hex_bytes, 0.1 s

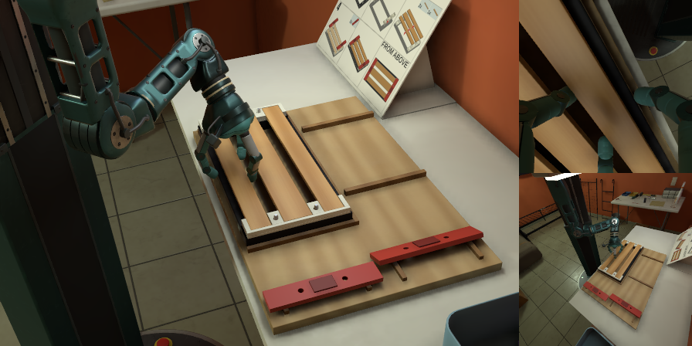R -100 734 1019, 3 100 0, -72 2 69, 71, tips 0 -44 154, 38 22 152, -38 22 153. Base. Camera 1590, -4 59 80, 100 7 0

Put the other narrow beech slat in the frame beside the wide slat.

7EC7F57EE800800800876800800800800800800800800800800800800
